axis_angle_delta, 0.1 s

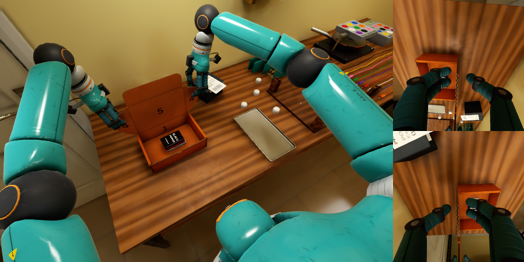R 604 -158 181, -1 23 -97, -100 4 2, 28, tips 0 -23 146, 12 22 146, -12 22 146. L 623 129 179, -4 -22 -98, 100 -6 -3, 28, tips 0 23 146, 12 -21 147, -12 -21 147. Base. Camera 164 101 631, 49 -30 -82, -54 -84 -1

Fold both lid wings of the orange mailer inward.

right position: 0.0 0.0 0.0; gripper: 1.9; thumb: 0.0 0.5 0.0; index: 0.0 -0.4 0.0; middle: 0.0 -0.4 0.0
left position: 0.0 0.0 0.0; gripper: 1.8; thumb: 0.0 -0.5 0.0; index: 0.0 0.5 0.0; middle: 0.0 0.5 0.0
